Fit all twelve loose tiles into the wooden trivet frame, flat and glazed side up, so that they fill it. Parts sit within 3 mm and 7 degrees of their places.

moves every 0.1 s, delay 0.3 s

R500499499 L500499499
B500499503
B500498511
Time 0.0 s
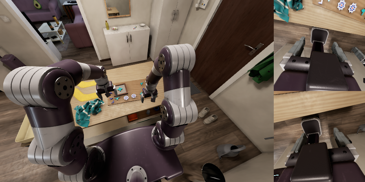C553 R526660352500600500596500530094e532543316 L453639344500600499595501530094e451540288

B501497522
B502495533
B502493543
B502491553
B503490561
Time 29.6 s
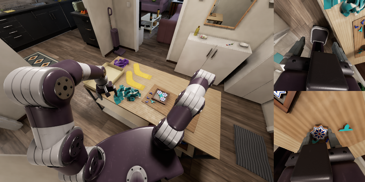C553 R602705361501600500592500540056e584585336 L452639344499600499595501530094e450541288

R448499537501492500500
R449499536501493501500
R455500532501493501500
R463501526501494501500
R475503517501496501500
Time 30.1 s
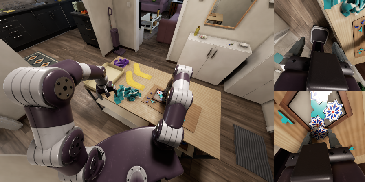C553 R571704384501600499584500554056e560587350 L453639344499600499595501530094e450540288

R485504510
R493503505501499500500
hold
hold
hold
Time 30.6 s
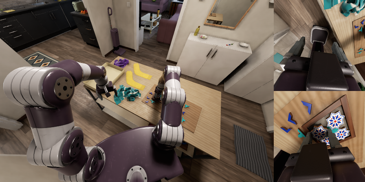C553 R559707393500600500581500559056e552592354 L453639344500600499595501530094e451540288

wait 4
R499500498
R499501498
R500502499
R500502499
R500503499
R499503499
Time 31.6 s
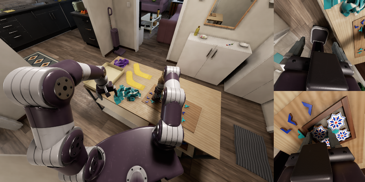C553 R559707393500600500580500559056e552592354 L453639344500600499595501530094e451540288

R499502499
R499501499
hold
hold
hold
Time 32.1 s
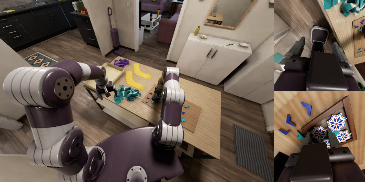C553 R559709393500600500580500559056e552594354 L453639344500600499595501530094e451540288

R500499499500500500515
R500499499500500500509
hold
hold
R496495498
R491489498500499500500
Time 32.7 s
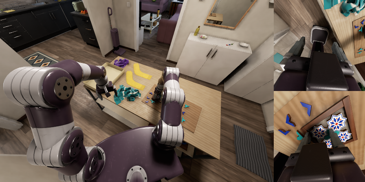C553 R559710393500600500580500559065e552594354 L453639344500600499595501530094e451540288

R479488497500498500475
R461492495500497500500
R451497494500496500500
R452501495500496500500
R463506495499496500500
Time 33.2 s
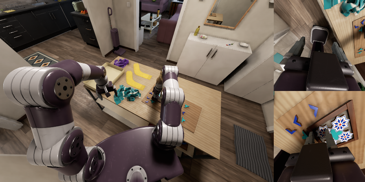C553 R552706392500600500579500561040e549591354 L453639344499600499595501530094e450540288

R478509496
R489507498500499501500
R496503499
hold
hold
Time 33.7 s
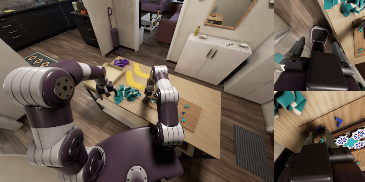C553 R533709390500600500575500566040e535592354 L453639344500600499595501530094e451540288

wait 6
R500499498
hold
hold
hold
hold
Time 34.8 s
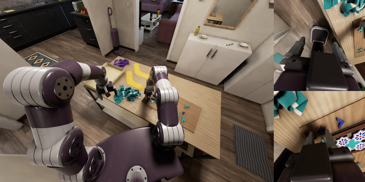C553 R533710390500600500575500566040e535592354 L453639344500600499595501530094e451540288

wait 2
R500505499500501500493
R499510499500502500489
R499509500
R500506499
hold
R500500499501500500487
hold
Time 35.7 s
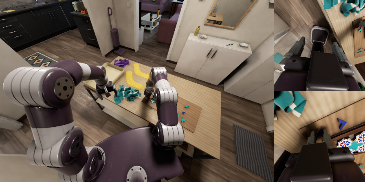C553 R533713390500600499576501564029e535596355 L453639344500600499595501530094e451540288

hold
hold
R500497499
R500487499500501500500
R504478499500504500500
R519477499500515500500
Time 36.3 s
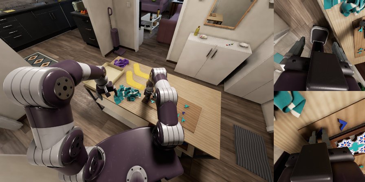C553 R533714390500600500576500564021e535596355 L453639344500600499595501530094e451540288

R533482500499524500500
R536491500499525500500
R532499501500521499500
R521503500500515499500
R511504500500509499500
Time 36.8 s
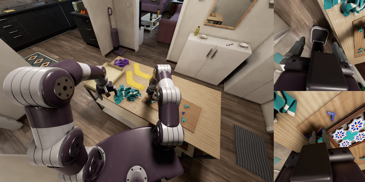C553 R543705390499600500590501543021e543588354 L453639344500600499595501530094e451540288

R505502499
R501500498
hold
hold
hold
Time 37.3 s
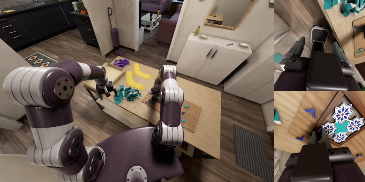C553 R551706391500600500597500524021e547590354 L453639344500600499595501530094e451540288

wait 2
R500500499500501500500
R500501499
R499501499
R499502500
R500503499
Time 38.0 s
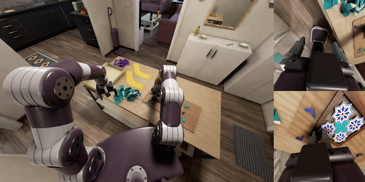C553 R551707390500600500597500524021e547591354 L453639344500600499595501530094e451540288

R500503499
R499503499
R499503499
hold
R500500499
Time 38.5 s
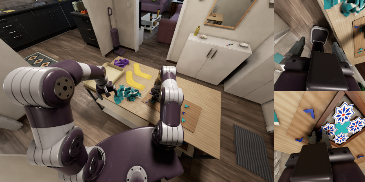C553 R551709391500600500597500524021e547592354 L453639344500600499595501530094e451540288

hold
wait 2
R499498499500500500514
R499498499500500500509
hold
hold
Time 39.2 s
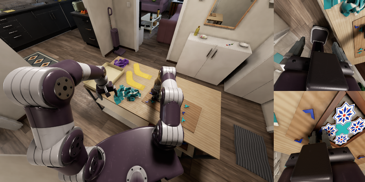C553 R551710391500600500597500524021e547593354 L453639344500600499595501530094e451540288

R499496500501497500500
R498490504501492500500
R494488511500483500511
R489492521500472500500
R487497527500465500500
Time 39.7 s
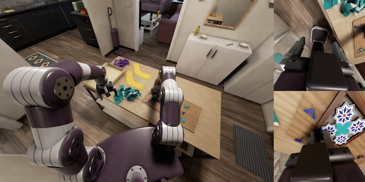C553 R551709391500600500596500527030e547592354 L453639344500600499595501530094e451540288

R487501527500464500500
R490505521500471500500
R494508512501481500500
R497507506501490500500
hold
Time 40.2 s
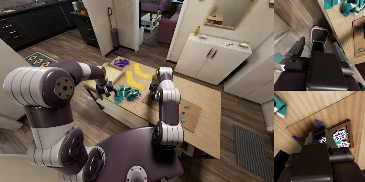C553 R545707403500600499567500574041e543599357 L453639344500600499595501530094e451540288

hold
R499499499501500500500
hold
hold
hold
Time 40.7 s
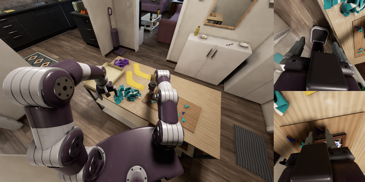C553 R544709406500600500557500582041e542602358 L453639344500600499595501530094e451540288

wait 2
R500504499500501500493
R500510499500502500489
R500510499
R500505499
R499502499
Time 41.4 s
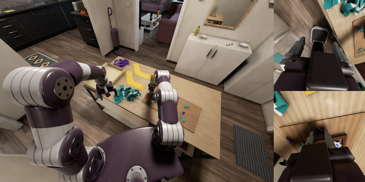C553 R544712406500600500558500582030e542605358 L453639344500600499595501530094e451540288

R499500499500500500487
hold
hold
hold
R500496499
